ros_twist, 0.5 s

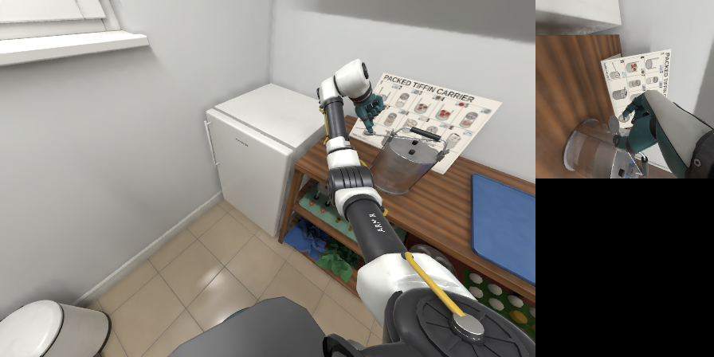R 495 -640 181, -54 -37 -76, 62 -79 -6, 24, tips 15 19 125, 15 74 125, 6 44 74, -10 40 66, -21 39 59. Base. Head -25 40. Camera 136 -41 507, 60 -32 -74, -42 -91 6

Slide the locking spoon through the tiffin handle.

twist: {linear: {x: -0.007, y: -0.003, z: -0.032}, angular: {x: 0.00, y: 0.00, z: -0.03}}
gripper: {position: 0.024}
thumb: {thumb_x: 0.000, thumb_y: 0.000, thumb_z: 0.000}
index: {index_x: 0.000, index_y: 0.000, index_z: 0.000}
middle: {middle_x: 0.000, middle_y: 0.000, middle_z: 0.000}
ring: {ring_x: 0.000, ring_y: 0.000, ring_z: 0.000}
little: {little_x: 0.000, little_y: 0.000, little_z: 0.000}
cmd_vel: {linear: {x: 0.000, y: 0.000}, angular: {z: 0.000}}
head: {pan: 0.00, tilt: 0.00}
